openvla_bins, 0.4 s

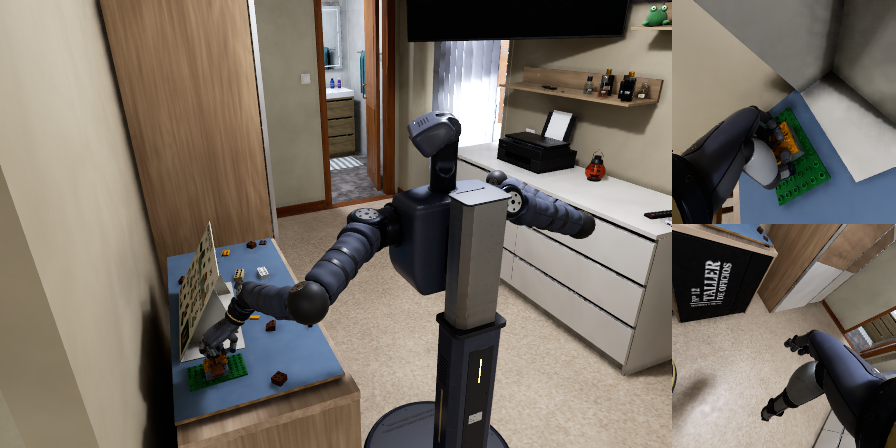R 499 1 1798, 4 92 40, -78 -22 59, 96, tips 15 -12 123, 21 106 124, 4 106 125, -13 107 122, -28 104 102. L -331 382 1327, 4 91 40, 95 -17 27, 7, tips 18 -32 107, 18 -63 108, 6 -45 63, -11 -43 56, -22 -41 51. Base. Camera 1681, -5 -91 -40

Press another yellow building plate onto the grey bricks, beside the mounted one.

128 128 128 128 128 128 255 128 128 128 128 128 128 128 128 128 128 128 128 128 128 128 128 131 128 128 128 128 0 128 128 128 128 128 128 128 128 128 128 128 128 128 128 128 128 128 128
